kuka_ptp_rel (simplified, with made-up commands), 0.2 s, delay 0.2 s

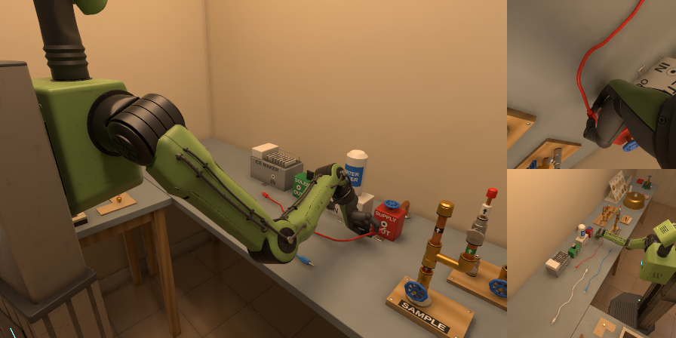R joints 21 34 83 -83 -83, 518 -541 62, 5 -94 -34, 42 33 -85, 3, tips 18 33 106, 18 58 108, 6 45 63, -10 43 56. Torso joints 662. Base. Camera -266 -587 567, 79 47 -40, 51 -86 0

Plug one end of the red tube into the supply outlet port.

PTP_REL {A1 0.54, A2 -0.60, A3 -1.03, A4 0.37, A5 -8.06}
GRIP(0.0)
